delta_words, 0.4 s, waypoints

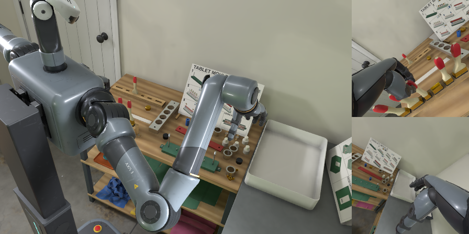R 243 618 691, 0 100 0, 66 0 75, 96, tips 17 -13 122, 29 106 123, 6 107 125, -18 107 121. L -307 960 1273, 3 100 4, -48 5 -87, 6, tips 16 -35 123, 24 -58 125, 6 -57 123, -14 -43 57. Base. Camera 1161, 4 65 76, 100 -7 0

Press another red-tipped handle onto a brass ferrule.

R right 1 away 4 tipaway 0 L left 4 up 10 away 1 tipnear 1 close 6t506461479i498522489m500518490r500500500 B500500500
